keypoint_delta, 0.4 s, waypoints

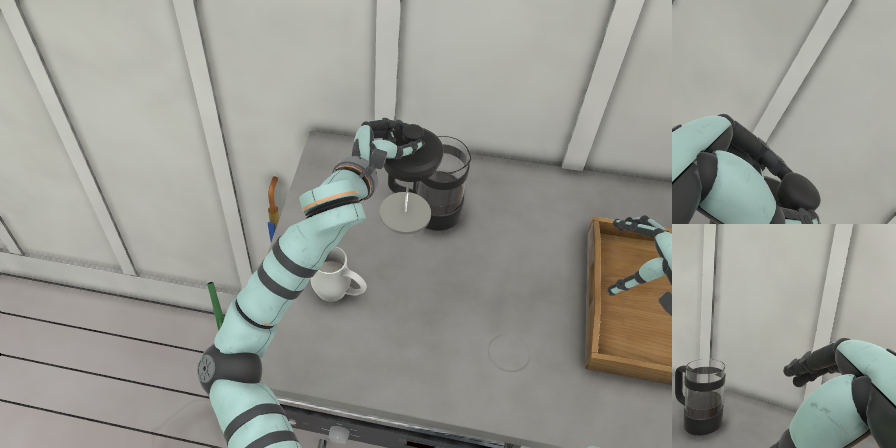R 380 857 594, -60 70 39, 23 -31 92, 81, tips 13 -10 103, 18 89 104, 3 90 105. L 88 779 767, 87 23 43, 44 -1 -90, 16, tips 12 -18 105, 12 -56 105, 6 -37 55. Camera 1160, -2 79 61, 100 3 0

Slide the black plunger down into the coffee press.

R501500500499500499499500500t500500500i500500500 L565489579471500556477500525t501492498i501507498m500500500
